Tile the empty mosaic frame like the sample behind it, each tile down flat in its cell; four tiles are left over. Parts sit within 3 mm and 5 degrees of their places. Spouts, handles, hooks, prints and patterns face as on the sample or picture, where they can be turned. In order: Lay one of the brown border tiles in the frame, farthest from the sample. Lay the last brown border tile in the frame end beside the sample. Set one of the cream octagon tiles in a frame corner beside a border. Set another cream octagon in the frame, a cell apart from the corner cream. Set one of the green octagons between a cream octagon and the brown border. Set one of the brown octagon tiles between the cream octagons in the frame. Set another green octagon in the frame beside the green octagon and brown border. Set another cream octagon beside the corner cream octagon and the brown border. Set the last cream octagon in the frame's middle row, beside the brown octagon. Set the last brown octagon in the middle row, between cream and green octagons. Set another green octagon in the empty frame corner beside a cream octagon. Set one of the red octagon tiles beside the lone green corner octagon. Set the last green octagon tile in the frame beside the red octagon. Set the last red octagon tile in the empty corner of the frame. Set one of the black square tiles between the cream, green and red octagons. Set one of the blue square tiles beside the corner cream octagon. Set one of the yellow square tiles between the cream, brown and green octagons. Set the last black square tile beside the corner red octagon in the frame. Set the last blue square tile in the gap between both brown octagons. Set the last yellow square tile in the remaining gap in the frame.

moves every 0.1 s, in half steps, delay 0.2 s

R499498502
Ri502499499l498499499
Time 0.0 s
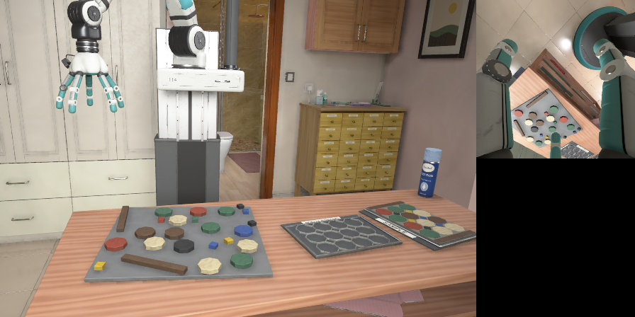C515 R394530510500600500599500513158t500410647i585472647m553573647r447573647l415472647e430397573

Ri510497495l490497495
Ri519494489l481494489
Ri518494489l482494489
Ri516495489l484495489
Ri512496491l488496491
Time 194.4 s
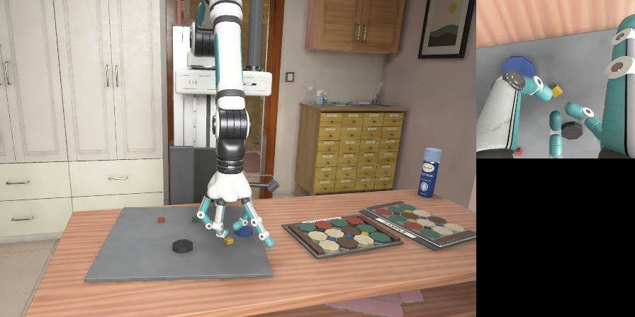C515 R499593437500600500418500443028t500478633i610464632m513518633r487518633l387464629e488444490

R499508502
hold
R497500501
Rt500502500i503499497m499498500r501498500
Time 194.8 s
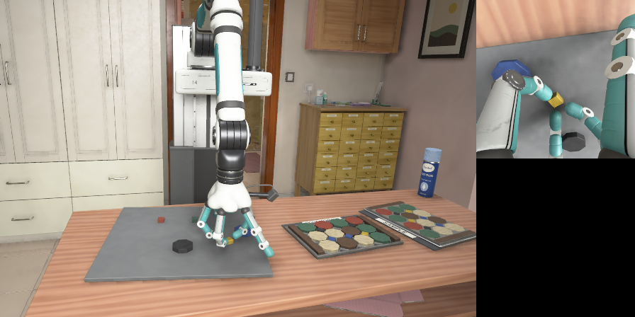C515 R499598437500600500418500443028t500478633i610464632m513518633r487518633l387464629e488448489

Rt500505500m497496500r503496500
Rt500505500m497496500
Rt500505500m497496500r503496500
Rt500505500m497496500r503496500
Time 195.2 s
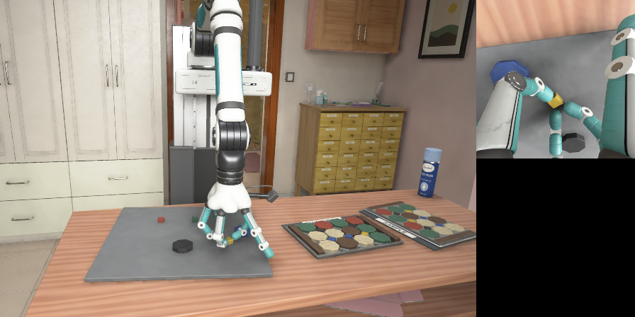C515 R499598437500600500418500443022t500482633i609464632m511515633r488516633l387464629e488448489

Rt500505500m497496500r503496500
Rt500501499m499499499r501499499
Rt500502497i502499498m498498497r502498497l503501503
R499498502i499500500m499498497r501498497l505501504
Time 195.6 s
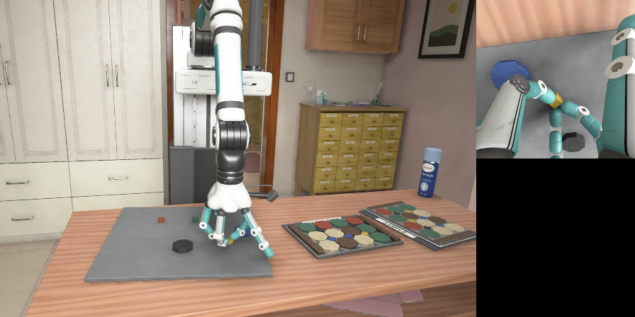C515 R499598437500600500418500443015t500485634i609464632m509513634r491513634l387464629e488448489

R499488502i499500501l505501505
R501478503i499500501r500498499l504501504
R516466508498496499500m500498499l505502504
R537462515500490500500l502501502
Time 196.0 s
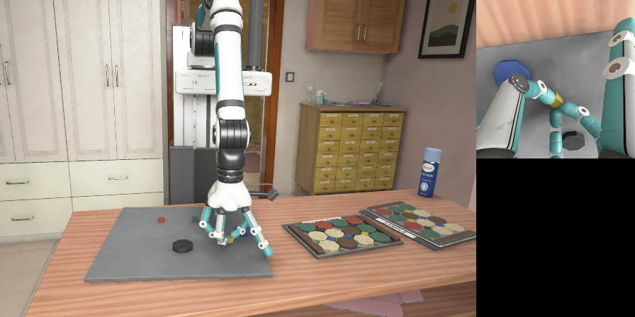C515 R499597437500600500418500443015t500485633i607465635m509513633r491513632l392465633e488448489

R565468523500484500500
R586478529500482500500
R596488532500480500500i499501501r501499499
R596496532500480500500
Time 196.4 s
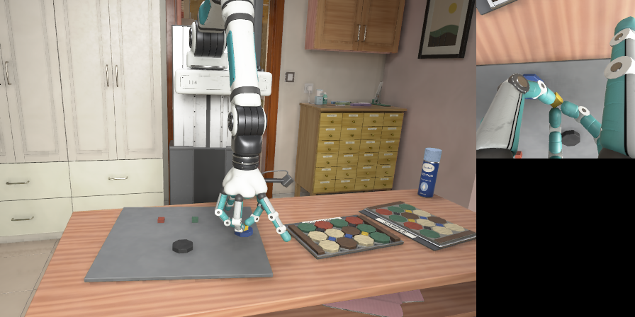C515 R513589441500600500424500434015t500485633i607465634m509513633r490512633l395466636e496441494

R596498532501480498500
R596498532501480498500
R596498532500482500500
R596500532500482500500
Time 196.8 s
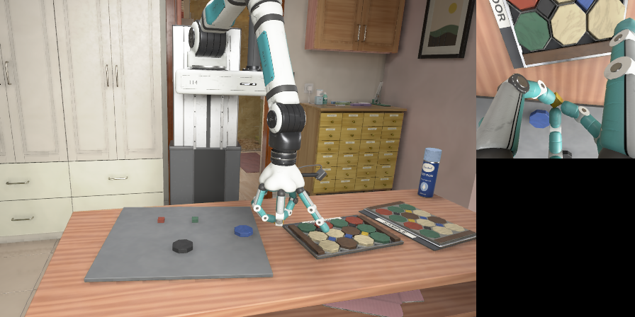C515 R532589447500600500434500425015t500485633i607466635m509513633r490512633l394466635e506441498

R594502531501480498500
R592506532501480498500
R583510530501480498500
R571512524499482497500
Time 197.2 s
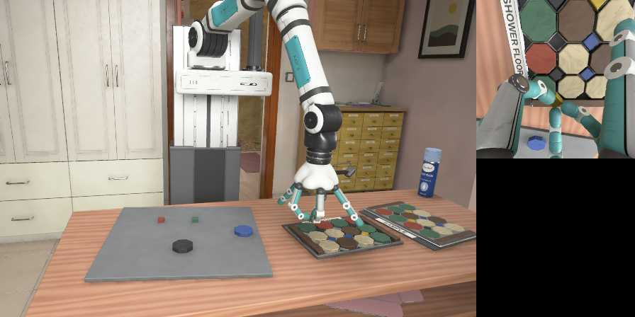C515 R553590454500600500446500416015t500485633i606466635m509513633r490512633l394466635e518444503

R550512517498486499500
R532510512500488500500
R514504507
hold
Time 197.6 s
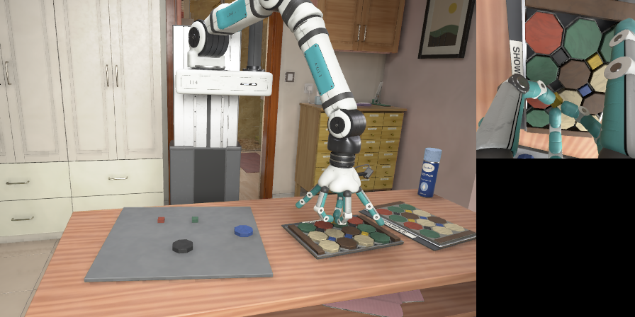C515 R568593459499600500457500410015t500485632i606466635m509513633r490512633l394466635e527449507

R497496501499500497500
R497498501
hold
hold
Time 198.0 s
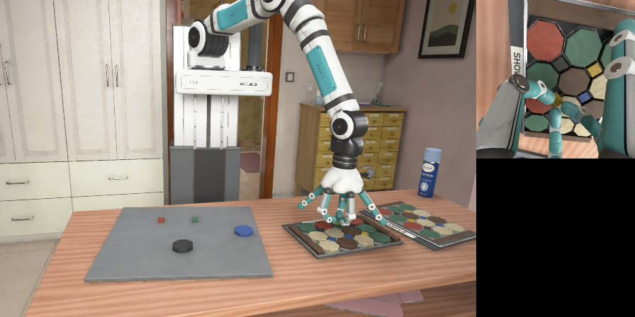C515 R569593459500600500459500409015t500485632i606466635m509513633r490512633l394466635e528450507

R499506502
R498512504
R498514504500502500500
R497512501
R497510501
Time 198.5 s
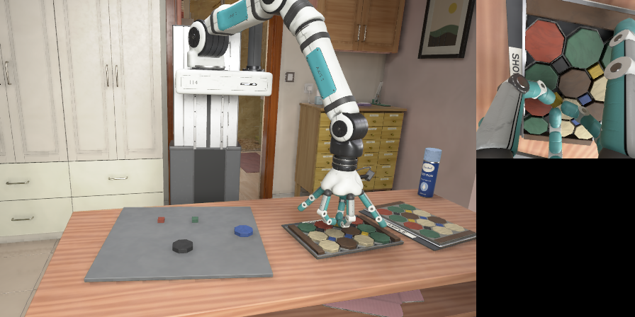C515 R569596459500600500458500409015t500485632i606466635m509513633r490512633l394466635e528452507

R497504501t500502499
Rt500501500m500499500r501500500
Rt500499500m500501500r500501500
Rr499501500
